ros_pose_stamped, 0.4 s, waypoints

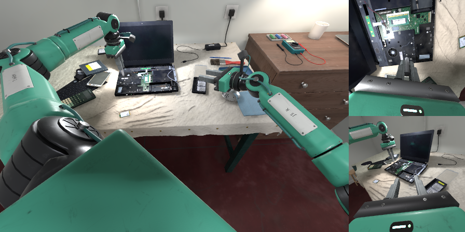R 609 333 189, -1 97 -26, 100 0 0, 40. L 474 755 113, 0 -2 -100, -86 -51 1, 12. Camera 112 56 578, 48 44 -76, 67 -74 0
right_pose: {position: {x: 0.6091, y: 0.3329, z: 0.1887}, orientation: {x: -0.561, y: -0.562, z: -0.428, w: 0.432}}
right_gripper: {position: 0.0404}
left_pose: {position: {x: 0.4736, y: 0.7553, z: 0.1128}, orientation: {x: 0.868, y: -0.497, z: 0.006, w: 0.008}}
left_gripper: {position: 0.0118}

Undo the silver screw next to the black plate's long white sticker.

right_pose: {position: {x: 0.6089, y: 0.3330, z: 0.1887}, orientation: {x: -0.561, y: -0.562, z: -0.428, w: 0.432}}
left_pose: {position: {x: 0.4717, y: 0.7554, z: 0.1123}, orientation: {x: 0.533, y: -0.846, z: 0.009, w: 0.004}}
left_gripper: {position: 0.0004}
